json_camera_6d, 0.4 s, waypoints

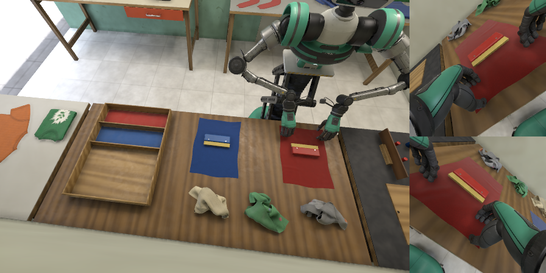R 496 -39 1102, 9 48 88, 2 88 -48, 44, tips 15 18 124, 21 76 125, 4 76 125, -13 77 122, -28 79 110. L 681 -18 1090, -10 46 88, 25 -85 47, 43, tips 15 -18 124, 21 -76 126, 4 -76 125, -12 -77 122, -28 -79 109. Base. Camera 962, 1 -48 -88
{"right": {"position": [0.496, -0.039, 1.102], "rotation": [0.996, -0.058, -0.067, 0.019, 0.878, -0.479], "gripper": 0.044, "thumb": [0.015, 0.018, 0.124], "index": [0.021, 0.076, 0.125], "middle": [0.004, 0.076, 0.125], "ring": [-0.013, 0.077, 0.122], "little": [-0.028, 0.079, 0.110]}, "left": {"position": [0.681, -0.018, 1.090], "rotation": [-0.964, -0.263, 0.032, 0.247, -0.847, 0.470], "gripper": 0.043, "thumb": [0.015, -0.018, 0.124], "index": [0.021, -0.076, 0.126], "middle": [0.004, -0.076, 0.125], "ring": [-0.012, -0.077, 0.122], "little": [-0.028, -0.079, 0.109]}, "base": [0.000, 0.000, 0.000]}

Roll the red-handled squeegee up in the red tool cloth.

{"right": {"position": [0.495, -0.038, 1.104], "rotation": [0.996, -0.056, -0.068, 0.018, 0.881, -0.473], "gripper": 0.044, "thumb": [0.015, 0.017, 0.124], "index": [0.021, 0.076, 0.125], "middle": [0.003, 0.076, 0.126], "ring": [-0.013, 0.077, 0.122], "little": [-0.028, 0.079, 0.110]}, "left": {"position": [0.681, -0.016, 1.092], "rotation": [-0.964, -0.263, 0.033, 0.247, -0.847, 0.470], "gripper": 0.044, "thumb": [0.015, -0.017, 0.125], "index": [0.021, -0.075, 0.125], "middle": [0.004, -0.077, 0.125], "ring": [-0.012, -0.077, 0.122], "little": [-0.028, -0.079, 0.109]}, "base": [0.000, 0.000, 0.000]}
